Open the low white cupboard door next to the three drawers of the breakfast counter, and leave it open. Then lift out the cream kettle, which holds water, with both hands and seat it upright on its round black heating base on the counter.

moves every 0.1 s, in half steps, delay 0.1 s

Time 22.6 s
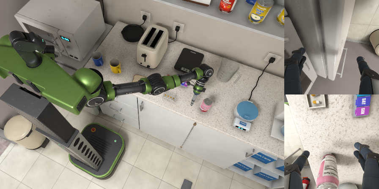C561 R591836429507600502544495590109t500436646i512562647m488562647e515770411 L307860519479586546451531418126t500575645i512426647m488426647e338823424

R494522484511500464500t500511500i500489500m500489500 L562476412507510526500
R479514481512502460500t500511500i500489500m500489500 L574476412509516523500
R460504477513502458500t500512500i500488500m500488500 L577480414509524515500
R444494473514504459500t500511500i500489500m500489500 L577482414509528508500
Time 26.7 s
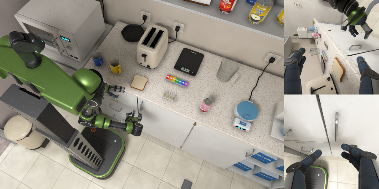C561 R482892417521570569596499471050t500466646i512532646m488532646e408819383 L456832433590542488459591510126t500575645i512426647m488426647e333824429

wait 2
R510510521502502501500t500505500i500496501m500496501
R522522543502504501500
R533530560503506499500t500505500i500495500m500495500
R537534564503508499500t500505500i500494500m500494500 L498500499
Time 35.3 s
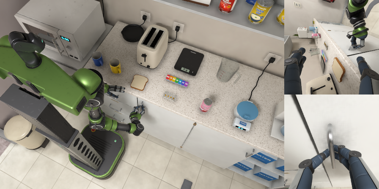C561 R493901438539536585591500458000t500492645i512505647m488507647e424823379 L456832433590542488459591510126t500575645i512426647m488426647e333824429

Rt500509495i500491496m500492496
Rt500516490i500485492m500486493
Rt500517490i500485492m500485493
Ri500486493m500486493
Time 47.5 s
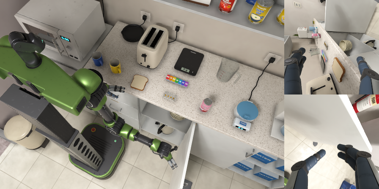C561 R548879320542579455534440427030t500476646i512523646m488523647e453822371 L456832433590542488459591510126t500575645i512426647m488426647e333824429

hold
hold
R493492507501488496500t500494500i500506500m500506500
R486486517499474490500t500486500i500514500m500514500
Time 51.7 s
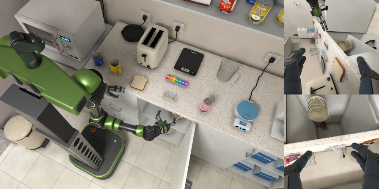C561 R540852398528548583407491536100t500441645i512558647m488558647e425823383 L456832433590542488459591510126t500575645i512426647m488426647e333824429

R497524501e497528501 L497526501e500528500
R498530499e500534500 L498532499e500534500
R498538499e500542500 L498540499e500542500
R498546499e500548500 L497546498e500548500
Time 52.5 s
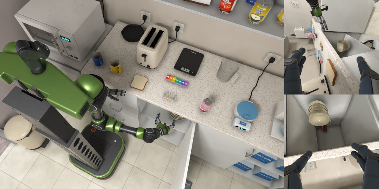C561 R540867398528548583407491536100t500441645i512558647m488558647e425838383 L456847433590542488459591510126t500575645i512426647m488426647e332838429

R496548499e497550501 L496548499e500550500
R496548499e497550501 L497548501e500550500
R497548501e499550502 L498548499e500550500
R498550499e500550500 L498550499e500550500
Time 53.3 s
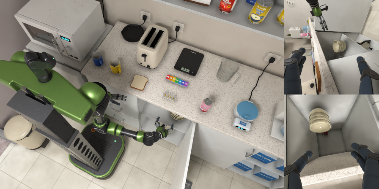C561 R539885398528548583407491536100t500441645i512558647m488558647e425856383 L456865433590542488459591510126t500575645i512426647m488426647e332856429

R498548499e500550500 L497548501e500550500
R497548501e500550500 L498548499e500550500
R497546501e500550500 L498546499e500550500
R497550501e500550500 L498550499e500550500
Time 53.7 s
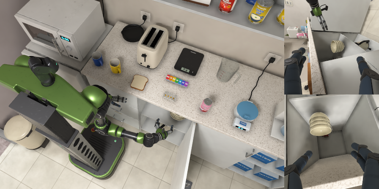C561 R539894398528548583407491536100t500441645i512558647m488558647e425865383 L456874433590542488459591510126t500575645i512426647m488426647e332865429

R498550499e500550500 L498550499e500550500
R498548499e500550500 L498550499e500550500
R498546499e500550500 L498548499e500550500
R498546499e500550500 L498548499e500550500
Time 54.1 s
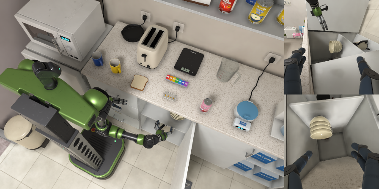C561 R539903398528548583407491536100t500441645i512558647m488558647e425874383 L456883433590542488459591510126t500575645i512426647m488426647e332874429

R498550499e500550500 L497550501e500550500
R498548499e500550500 L497548501e500550500
R498548499e500550500 L497548501e500550500
R498548499e500550500 L498548499e500550500
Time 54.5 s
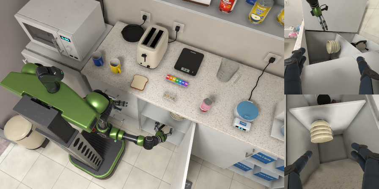C561 R539912398528548583407491536100t500441645i512558647m488558647e425883383 L456892433590542488459591510126t500575645i512426647m488426647e332883429

R499548502e500550500 L498548499e500550500
R499548502e500550500 L498550499e500550500
R497548501e500550500 L498550499e500550500
R498548499e500550500 L498550499e500550500
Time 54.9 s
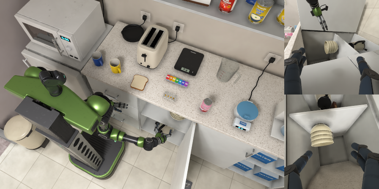C561 R539921398528548583407491536100t500441645i512558647m488558647e425891383 L456901433590542488459591510126t500575645i512426647m488426647e332892429

R498548499e500550500 L498548499e500550500
R498546499e500550500 L498548499e500550500
R498548499e500550500 L498548499e500550500
R498548499e500550500 L497548501e500550500
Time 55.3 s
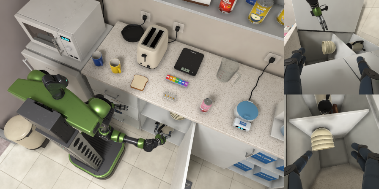C561 R539929398528548583407491536100t500441645i512558647m488558647e425898383 L456909433590542488459591510126t500575645i512426647m488426647e332899429

R498548499e500550500 L497548501e500550500
R498548499e500550500 L497550501e500550500
R498548499e500550500 L498550499e500550500
R500548500e500550500 L498548499e500550500
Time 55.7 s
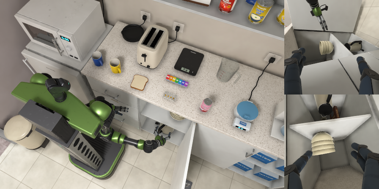C561 R539939398528548583407491536100t500441645i512558647m488558647e425909383 L456919433590542488459591510126t500575645i512426647m488426647e332910429

R499546502e500550500 L498544499e502550501
R499538502e500550500 L498538499e504550501
R498530499e497544501 L500532500e504544501
R498522499e500532500 L500524500e504532501
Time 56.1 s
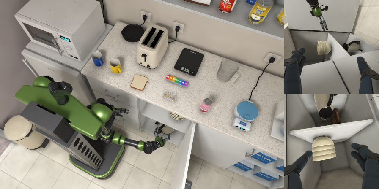C561 R539946398528548583407491536100t500441645i512558647m488558647e425916383 L456926433590542488459591510126t500575645i512426647m488426647e332917429

R498514499e500518500 L500514500e502518501
L498506499
hold
hold
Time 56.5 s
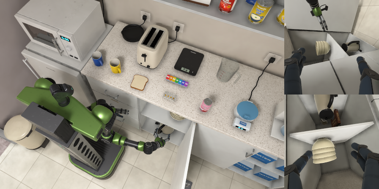C561 R539949398528548583407491536100t500441645i512558647m488558647e425920383 L456929433590542488459591510126t500575645i512426647m488426647e333921429

hold
R498504499 L497506501
R498510499e500512500 L497512501e500512500
R498520499e500522500 L498520499e500522500
R500528500e500534500 L498528499e502534501
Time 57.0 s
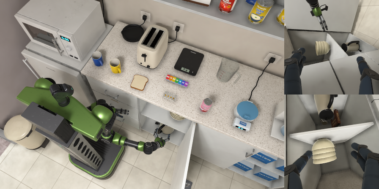C561 R539950398528548583407491536100t500441645i512558647m488558647e425922383 L456931433590542488459591510126t500575645i512426647m488426647e333923429

R500536500e500538500 L500536500e502540501
R500544500e500546500 L500544500e500546500
R498552499e500550500 L500552500e498550499
R498558499e500552500 L498560499e496552499
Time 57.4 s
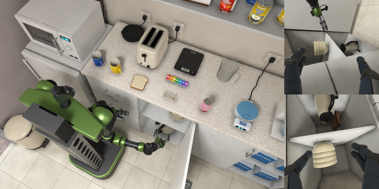C561 R539956398528548583407491536100t500441645i512558647m488558647e425927383 L456936433590542488459591510126t500575645i512426647m488426647e333928429

R498560499e500552500 L498562499e496552499
R497556501e500552500 L498558499e496552499
R497552501e500552500 L497552501e498552499
R499552502e500552500 L497552501e498552499
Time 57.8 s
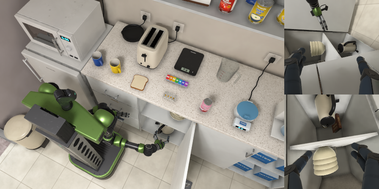C561 R539968398528548583407491536100t500441645i512558647m488558647e425939383 L456948433590542488459591510126t500575645i512426647m488426647e332939429

R500550500e500552500 L497550501e500552500
R500550500e500552500 L498550499e500552500
R498550499e500552500 L498550499e500552500
R498552499e500552500 L500552500e500552500
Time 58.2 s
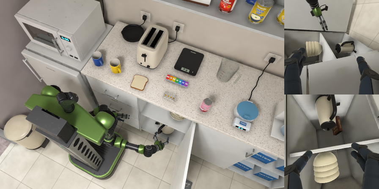C561 R539977398528548583407491536100t500441645i512558647m488558647e425948383 L456957433590542488459591510126t500575645i512426647m488426647e332949429

R498550499e500552500 L500550500e500552500
R498550499e500552500 L500552500e500552500
R498548499e500552500 L498550499e500552500
R500552500e500552500 L498552499e498552499
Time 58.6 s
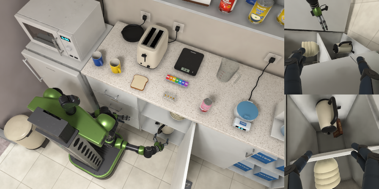C561 R539987398528548583407491536100t500441645i512558647m488558647e425957383 L456967433590542488459591510126t500575645i512426647m488426647e332958429

R500550500e500552500 L498550499e500552500
R500548500e500552500 L498548499e500552500
R498550499e500552500 L498550499e500552500
R498548499e497552501 L500550500e500552500
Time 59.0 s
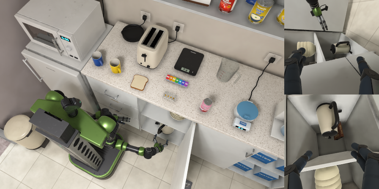C561 R539996398528548583407491536100t500441645i512558647m488558647e425967383 L456976433590542488459591510126t500575645i512426647m488426647e332967429

R497552501e497552501 L499552502e500552500
R499552502e500552500 L499552502e500552500
R500550500e500552500 L498550499e500552500
R500550500e500552500 L498550499e500552500
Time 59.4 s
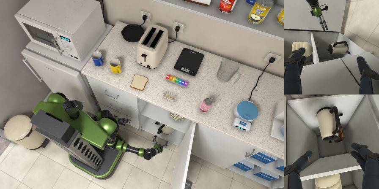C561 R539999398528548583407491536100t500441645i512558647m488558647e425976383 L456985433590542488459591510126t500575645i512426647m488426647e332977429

R498550499e500552500 L498550499e500552500
R498550499e500552500 L500552500e500552500
R500548500e500552500 L500550500e500552500
R500550500e500552500 L500550500e500552500
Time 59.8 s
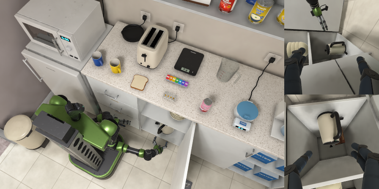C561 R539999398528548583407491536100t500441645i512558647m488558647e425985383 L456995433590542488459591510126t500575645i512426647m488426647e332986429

R500550500e500552500 L498550499e500552500
R498550499e500552500 L498550499e500552500
R498548499e500552500 L498550499e500552500
R500550500e500552500 L500552500e500552500
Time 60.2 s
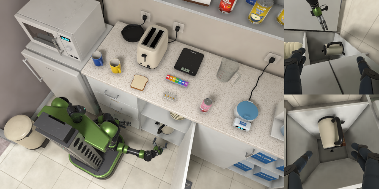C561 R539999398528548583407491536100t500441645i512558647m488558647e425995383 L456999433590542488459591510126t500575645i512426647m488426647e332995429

R500550500e500552500 L500552500e500552500
R500548500e500552500 L500548500e500552500
R500542500e497550501 L497542501e503552499
R500534500e497546501 L497534501e504546501
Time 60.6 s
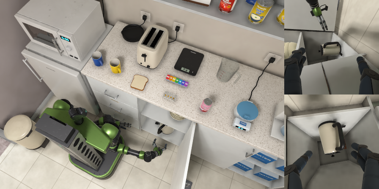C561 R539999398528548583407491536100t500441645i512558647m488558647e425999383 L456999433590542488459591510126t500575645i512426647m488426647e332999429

R499524502e497534501 L500526500e503534499
R498514499e499520502 L500516500e503520499
hold
hold
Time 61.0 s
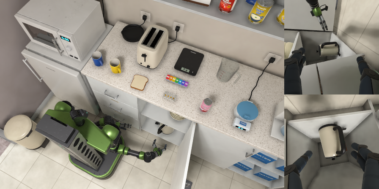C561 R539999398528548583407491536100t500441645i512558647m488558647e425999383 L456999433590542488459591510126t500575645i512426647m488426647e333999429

R500500500
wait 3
Rt500492499i500508499m500508499
Rt500477494i500524494m500524494
Rt500467488i500536486m500535487
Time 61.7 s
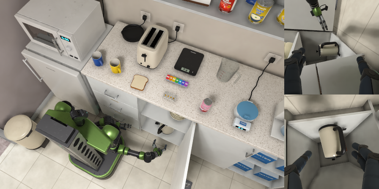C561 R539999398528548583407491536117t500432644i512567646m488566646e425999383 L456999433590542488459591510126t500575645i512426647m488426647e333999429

Rt500468485i500535483m500534484
Rt500476486i500523486m500523486
Rt500487491
Rm500505496
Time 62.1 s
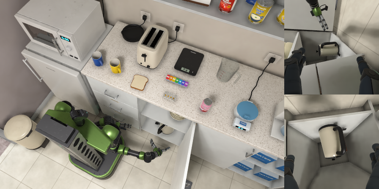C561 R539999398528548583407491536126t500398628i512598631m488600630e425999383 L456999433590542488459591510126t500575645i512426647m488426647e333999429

hold
hold
Lt500505497i500495497m500495497
Lt500515492i500485492m500485492
Lt500523485i500477486m500477486
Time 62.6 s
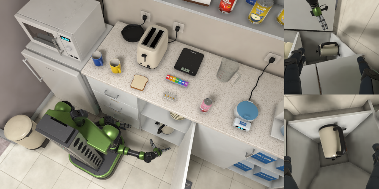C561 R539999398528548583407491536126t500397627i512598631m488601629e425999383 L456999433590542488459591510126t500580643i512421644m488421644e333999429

Lt500522484i500477485m500477485
Lt500515488
hold
Li500497497m500497497
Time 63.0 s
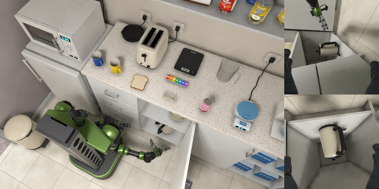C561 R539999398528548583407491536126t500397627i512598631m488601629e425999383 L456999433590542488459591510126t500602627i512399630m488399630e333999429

hold
R503500502
R522508507501500498500
R543514511503500495500
R558520516506498494500
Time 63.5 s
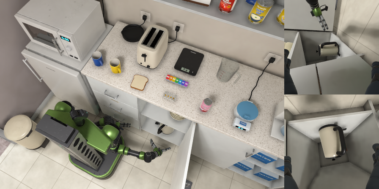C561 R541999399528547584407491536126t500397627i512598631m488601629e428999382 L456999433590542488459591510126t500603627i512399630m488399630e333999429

R566522524506498494500
R573524535505498496500
R575524546503500495500
R575524561
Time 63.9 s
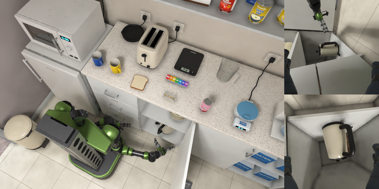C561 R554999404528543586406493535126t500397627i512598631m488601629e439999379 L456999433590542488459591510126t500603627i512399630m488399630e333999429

R570524569
R562522574
R548516569
R522508562
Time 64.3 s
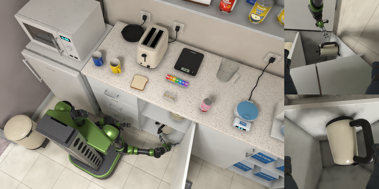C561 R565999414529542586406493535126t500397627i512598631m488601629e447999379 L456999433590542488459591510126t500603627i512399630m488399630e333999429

R496502554
R478498545
R469498540
R465498535
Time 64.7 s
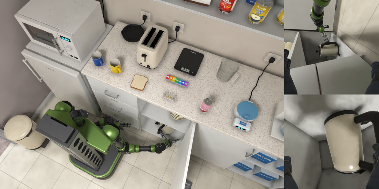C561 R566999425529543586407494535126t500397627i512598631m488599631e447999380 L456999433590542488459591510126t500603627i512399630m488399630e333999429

R461500534i500505497m500504497
R464498534i500506496m500504497
R465498535i500506496m500504497
R471498534i500505495m500502498
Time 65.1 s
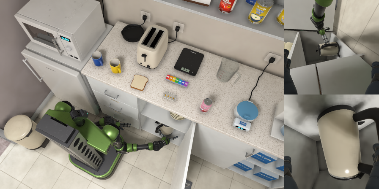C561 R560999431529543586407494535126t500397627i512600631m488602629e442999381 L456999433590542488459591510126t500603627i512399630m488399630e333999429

R475498531i500506495m500501499
R479498529i500507494
R481498526i500508493
R486498517i500508492
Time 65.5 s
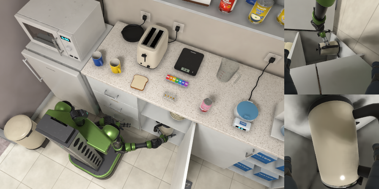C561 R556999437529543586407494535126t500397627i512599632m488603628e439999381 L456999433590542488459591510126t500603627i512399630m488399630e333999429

Ri500509491m500499500
hold
R496500499500498500500i500510490
Ri500510490
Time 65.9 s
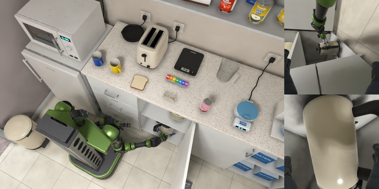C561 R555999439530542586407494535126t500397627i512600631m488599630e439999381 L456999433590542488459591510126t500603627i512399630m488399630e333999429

Ri500511490m500503498
Ri500511490
R497500501t500506504i500499500m500494503
R500498512502492501500i500497502m500494504
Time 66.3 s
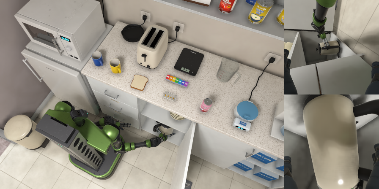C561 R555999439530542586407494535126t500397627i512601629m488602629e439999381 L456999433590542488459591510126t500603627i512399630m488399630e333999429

R506498523502486501500t500506504i500495503m500494504
R513498532502482501500t500505503i500494503m500495503
R513498535501482498500t500505504m500495503
R512500534501484498500t500505504i500495503
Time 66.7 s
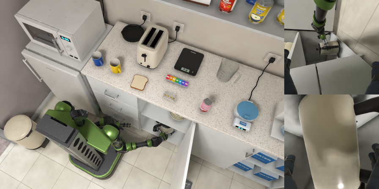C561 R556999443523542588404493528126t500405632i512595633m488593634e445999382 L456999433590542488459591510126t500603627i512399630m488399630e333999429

R511498531501486498500t500505504i500495504m500496503
R508498524502488501500t500506504i500495504m500494504
R505496518502490501500t500506504i500495503m500494504
R503498509t500506504i500493504m500494504
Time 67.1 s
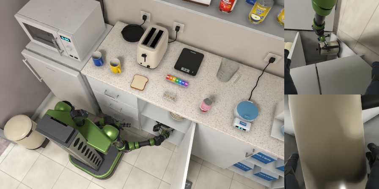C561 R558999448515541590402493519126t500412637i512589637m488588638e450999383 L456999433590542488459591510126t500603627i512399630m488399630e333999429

Rt500505503i500494504m500495503
Rt500504503i500496503m500501500
R500498500t500504503i500497503
Rt500499500i500496503
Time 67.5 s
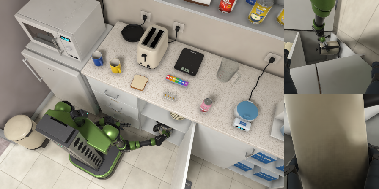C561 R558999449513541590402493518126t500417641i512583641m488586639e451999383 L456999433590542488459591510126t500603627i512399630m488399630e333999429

Ri500495503m500499500
Rt500508503i500495502m500493503
Rt500510504i500496501
hold
Rt500506503i500496502
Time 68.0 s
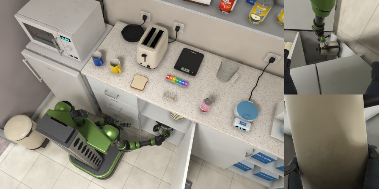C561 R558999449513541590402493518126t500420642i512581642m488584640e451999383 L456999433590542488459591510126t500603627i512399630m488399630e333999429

Rt500506503i500495503m500495503
Rt500507503i500494503
Rt500508504
Rt500509504i500493503m500493504
hold
Rt500511504i500492503m500492504 L503500499
R495500497 L516510498499496497500
R490500493500502500500t500513505i500491504m500490505 L535522497499492494500
R485500486 L555534495499488490500
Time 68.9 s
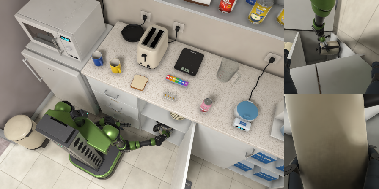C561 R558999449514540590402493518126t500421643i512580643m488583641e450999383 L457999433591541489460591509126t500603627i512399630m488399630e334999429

R478500479498504499500t500515506i500491504m500491504 L569542493500484488500
R472502473500506500500 L576550492499482487500
R469504468500506500500t500518506i500490504m500491504 L581552493499480487500
R465506465501506503500 L583552494500482486500
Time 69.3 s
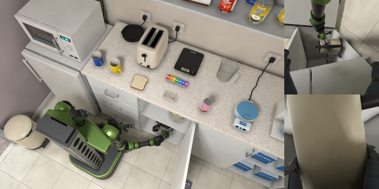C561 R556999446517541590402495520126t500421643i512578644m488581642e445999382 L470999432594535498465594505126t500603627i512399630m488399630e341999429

R464508464499508504500t500520507m500491504 L584552495500482486500
R462512466500508507500 L585552493500484486500
R463514469t500522508i500489504m500487505 L586552496500484486500
R465516473502506511500t500524508i500488504m500487505 L584552495500486486500
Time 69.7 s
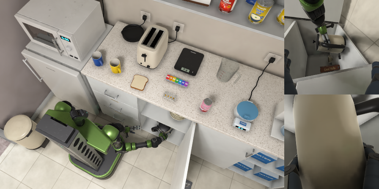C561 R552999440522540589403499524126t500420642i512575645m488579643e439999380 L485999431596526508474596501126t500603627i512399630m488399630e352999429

R468516479 L583552497499486487500
R475518486t500526508i500489503m500488504 L581550496498488489500
Rt500528509i500488503m500488504 L578546498497490491500
R484518495 L565538499498492492500
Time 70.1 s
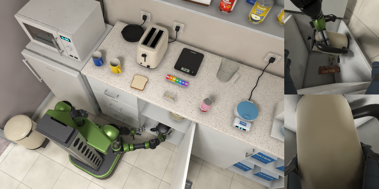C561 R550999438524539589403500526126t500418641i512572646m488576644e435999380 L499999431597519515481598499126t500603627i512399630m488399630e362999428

Rt500530509i500487503m500487504 L548528500497494493500
L527516499
hold
hold
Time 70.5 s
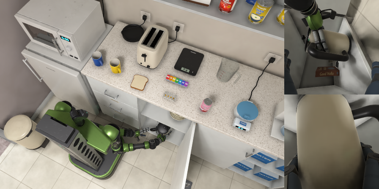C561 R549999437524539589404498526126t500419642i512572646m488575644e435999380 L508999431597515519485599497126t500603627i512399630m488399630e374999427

R488516497
R488516497
hold
hold
